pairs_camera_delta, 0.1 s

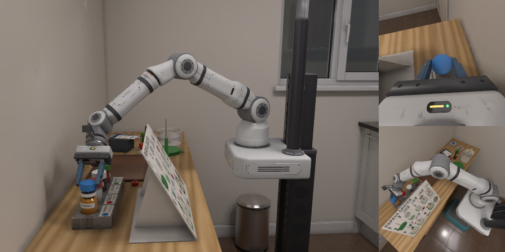R -314 175 1066, -3 82 -57, -100 0 5, 51. Base. Camera 513, 1 -98 -19

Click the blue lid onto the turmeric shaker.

position x=+0 y=+2 z=-1 grip=-10 | base forward=+0 left=+0 turn_left=+0.0
